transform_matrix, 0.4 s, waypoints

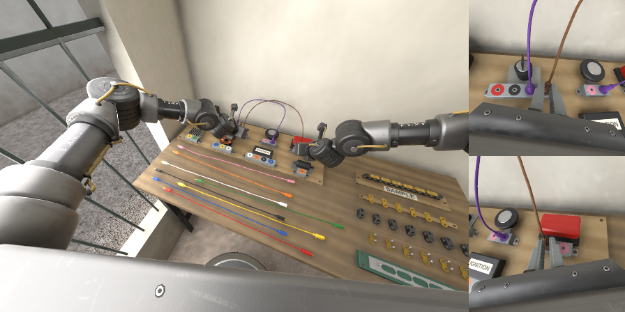R 616 -244 63, 74 5 -67, 7 -100 0, 11. L 698 14 63, 65 -36 -66, -49 -87 0, 11. Base. Camera 126 6 576, 62 5 -78, 8 -100 0
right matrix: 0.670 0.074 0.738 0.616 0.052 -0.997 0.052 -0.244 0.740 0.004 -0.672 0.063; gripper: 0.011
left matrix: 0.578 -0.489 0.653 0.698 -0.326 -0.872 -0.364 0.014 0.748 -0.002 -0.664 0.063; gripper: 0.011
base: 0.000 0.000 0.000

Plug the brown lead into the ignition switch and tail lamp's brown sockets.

right matrix: 0.669 0.073 0.739 0.616 0.052 -0.997 0.052 -0.244 0.741 0.004 -0.671 0.056; gripper: 0.000
left matrix: 0.578 -0.490 0.653 0.698 -0.327 -0.872 -0.365 0.014 0.748 -0.002 -0.664 0.057; gripper: 0.000
